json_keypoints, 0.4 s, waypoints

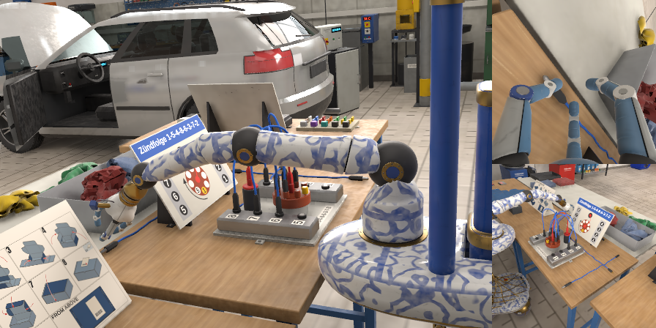R 879 53 883, 69 -2 -72, 32 -88 34, 42, tips 0 -29 147, 25 15 146, -25 15 147. Base. Camera -121 1181 1496, 40 -87 -30, -91 -39 -9
{"arm": {"points": [795.6, 55.4, 969.9, 868.7, 80.1, 872.9, 888.8, 25.0, 894.0], "thumb": [0.0, -29.1, 146.5], "index": [25.2, 14.8, 146.4], "middle": [-25.3, 14.6, 146.7]}, "base": [0.0, 0.0, 0.000]}

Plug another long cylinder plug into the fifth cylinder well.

{"arm": {"points": [797.6, 52.8, 970.4, 872.5, 72.3, 875.1, 888.9, 26.7, 892.5], "thumb": [0.0, -21.1, 146.5], "index": [18.7, 10.3, 146.4], "middle": [-17.8, 10.1, 146.7]}, "base": [0.2, 0.1, 0.000]}
